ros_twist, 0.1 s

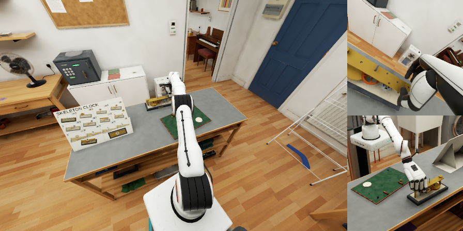R 866 -339 86, 0 0 -100, 97 -23 0, 18, tips 24 37 156, 25 91 156, 9 62 106, -14 57 94, -31 55 85. Camera 11 113 783, 60 -36 -72, -52 -86 0

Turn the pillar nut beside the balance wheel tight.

twist: {linear: {x: -0.103, y: 0.023, z: 0.001}, angular: {x: 0.00, y: 0.00, z: -0.01}}
gripper: {position: 0.011}
thumb: {thumb_x: 0.003, thumb_y: 0.009, thumb_z: -0.001}
index: {index_x: 0.000, index_y: 0.000, index_z: 0.000}
middle: {middle_x: 0.000, middle_y: 0.000, middle_z: 0.000}
ring: {ring_x: 0.000, ring_y: 0.000, ring_z: 0.000}
little: {little_x: 0.000, little_y: 0.000, little_z: 0.000}
